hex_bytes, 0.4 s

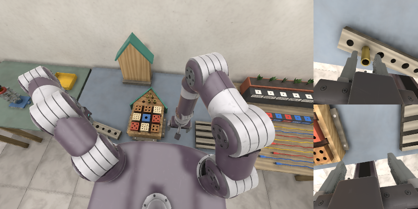R 122 783 279, 0 100 0, 99 0 -11, 94. L -436 851 355, 0 100 0, 99 0 -11, 37. Base. Camera 1761, 0 87 49, 100 0 0

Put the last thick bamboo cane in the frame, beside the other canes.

8008008008008008000147FF803803800800800FFF800800800
